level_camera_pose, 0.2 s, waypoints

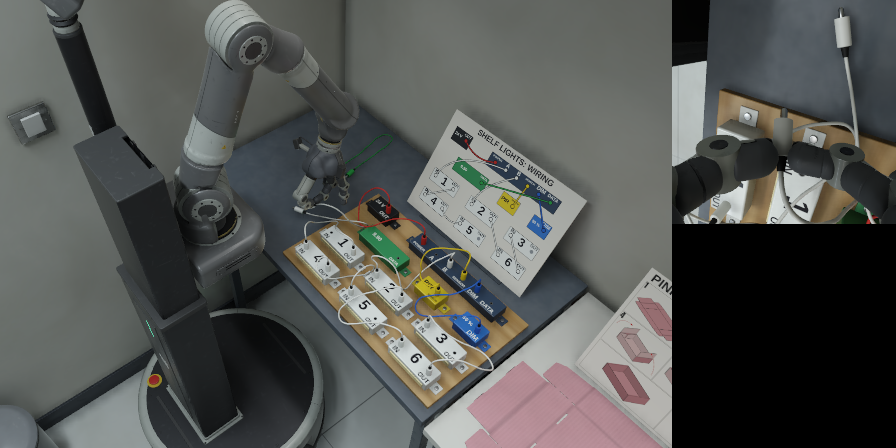R -65 1257 1129, -23 95 -22, 64 32 70, 5, tips 0 -16 159, 30 94 176, 0 13 161, -30 94 177. Base. Camera 2187, 0 76 64, 100 0 0
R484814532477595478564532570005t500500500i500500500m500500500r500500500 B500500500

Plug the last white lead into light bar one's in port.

R486812531484594469572533561000t500517489m500474482
